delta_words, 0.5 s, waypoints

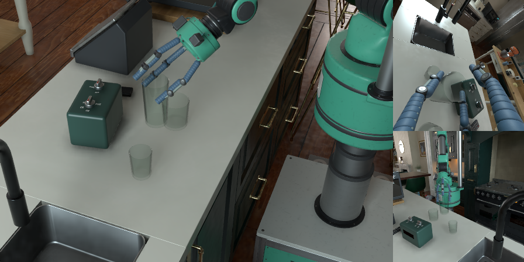R -98 790 1134, -72 56 -40, -49 -83 -27, 77. Camera 1024, 2 63 77, 100 -3 0

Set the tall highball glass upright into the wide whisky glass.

R right 35 down 1 away 108 cw 6 close 9
